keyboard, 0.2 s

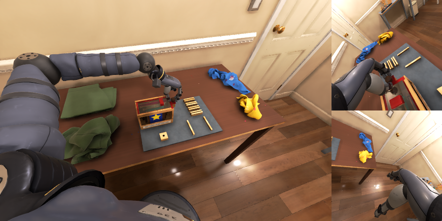R 574 178 63, 0 100 0, 35 0 93, 96, tips 15 -12 123, 21 106 124, 4 106 125, -13 107 122, -28 104 102. L 35 419 436, 3 100 -2, -97 2 -26, 15, tips 15 -31 124, 24 -62 126, 6 -61 125, -10 -42 56, -22 -42 51. Base. Head 21 49. Camera 559, 0 76 65, 100 0 0

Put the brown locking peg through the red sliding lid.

L> z4 thumb -1 5 1 index 0 -4 1 middle 0 -3 1
